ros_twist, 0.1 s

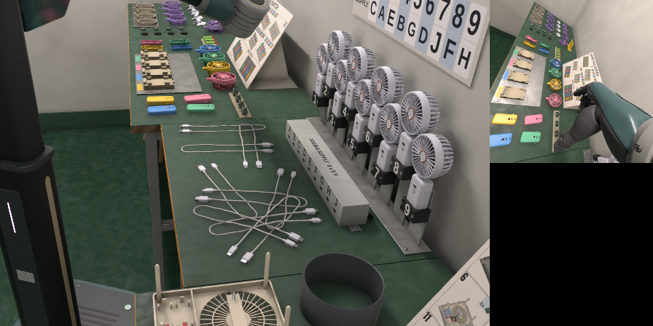R 535 -221 1167, 0 0 -100, 100 0 0, 72, tips 15 -12 123, 15 106 124, 6 43 74, -10 40 66, -21 39 60. Base. Camera -902 -703 1470, 84 19 -51, 24 -97 4

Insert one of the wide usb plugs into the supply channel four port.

twist: {linear: {x: -0.038, y: -0.036, z: -0.034}, angular: {x: 0.00, y: 0.14, z: -0.17}}
gripper: {position: 0.070}
thumb: {thumb_x: 0.001, thumb_y: 0.029, thumb_z: 0.010}
index: {index_x: -0.001, index_y: -0.025, index_z: 0.008}
middle: {middle_x: 0.000, middle_y: 0.000, middle_z: 0.000}
ring: {ring_x: 0.000, ring_y: 0.000, ring_z: 0.000}
little: {little_x: 0.000, little_y: 0.000, little_z: 0.000}
cmd_vel: {linear: {x: 0.000, y: 0.000}, angular: {z: 0.00}}
